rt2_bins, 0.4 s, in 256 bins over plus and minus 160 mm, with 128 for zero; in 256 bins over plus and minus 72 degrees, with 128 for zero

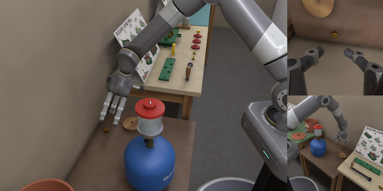R 601 -380 176, 30 -8 -95, 26 97 0, 46, tips 0 -38 176, 30 124 157, 0 31 178, -30 125 156. Base. Camera 569 497 865, -10 -80 -59, -99 12 -1

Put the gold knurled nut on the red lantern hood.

0 150 121 65 128 127 131 206 128 131 127 128 124 131 128 119 126 128 125 131 128 128 128
